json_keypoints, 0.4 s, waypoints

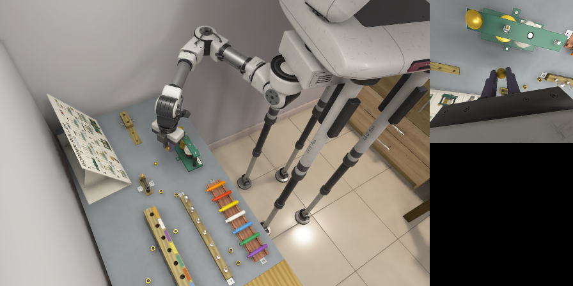R 650 -9 102, 1 0 -100, -64 77 -1, 20. Base. Camera 761 652 1056, -25 -54 -81, -95 29 10
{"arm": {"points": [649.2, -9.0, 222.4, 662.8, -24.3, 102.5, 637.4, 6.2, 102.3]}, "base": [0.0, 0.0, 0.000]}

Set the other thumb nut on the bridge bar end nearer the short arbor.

{"arm": {"points": [582.9, 30.5, 270.7, 591.2, 25.2, 150.7, 574.7, 36.5, 150.8]}}
